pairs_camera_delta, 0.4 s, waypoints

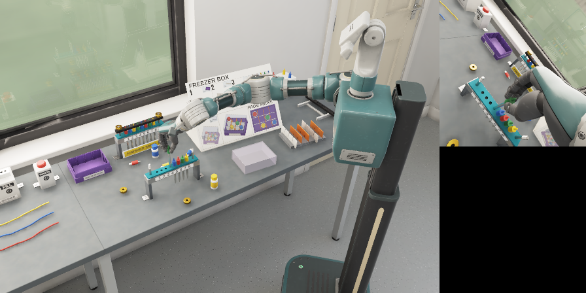R -186 8 1585, -6 77 63, -83 -39 39, 5, tips 15 35 124, 24 54 125, 6 56 125, -10 43 57, -21 39 53. Base. Camera 1163, 1 -80 -61

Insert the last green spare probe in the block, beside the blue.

position x=+0 y=+47 z=+37 rotation rx=+0.0 ry=+0.0 rz=+0.1 grip=-5 thumb thumb_x=-1 thumb_y=+10 thumb_z=-3 index index_x=-1 index_y=-4 index_z=-2 middle middle_x=+0 middle_y=-7 middle_z=-3 ring ring_x=+0 ring_y=+0 ring_z=+0 little little_x=+1 little_y=+0 little_z=+0 | base forward=+0 left=+0 turn_left=+0.0
